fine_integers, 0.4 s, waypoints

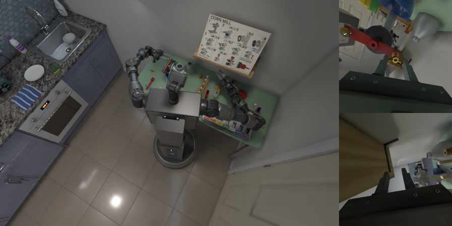R 474 -315 235, 70 67 25, 9 26 -96, 34. L 617 155 172, -33 -94 1, 91 -32 -26, 39. Base. Camera -454 -101 1489, 37 10 -92, 16 -99 -5
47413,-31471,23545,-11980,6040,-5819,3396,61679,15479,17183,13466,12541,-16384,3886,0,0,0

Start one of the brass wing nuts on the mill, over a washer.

47396,-31481,23549,-12011,6043,-5830,3396,61666,15476,17185,13468,12572,-16237,2954,36,0,12
